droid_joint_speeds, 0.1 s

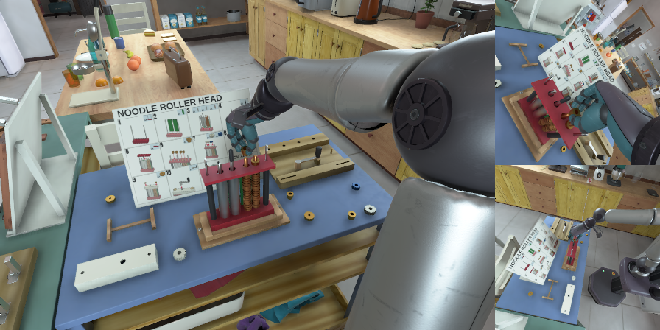R joints 39 18 31 92 17 39 -51, 592 -57 248, 9 -8 -99, 89 46 5, 13, tips 15 33 124, 22 60 126, 3 61 125, -13 56 122, -28 58 110. Torso joints 606. Base. Camera 42 121 645, 75 -25 -61, -34 -94 -3

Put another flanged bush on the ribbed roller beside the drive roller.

[0.15, 0.04, 0.09, 0.06, 0.24, 0.02, -0.16, 1.00, 0.000, 0.000, 0.000, 0.000, 0.000, 0.000, 0.000, 0.000, 0.000, 0.000, 0.000, 0.000, 0.000, 0.000, 0.000, 0.000, 0.000, 0.000, 0.00]
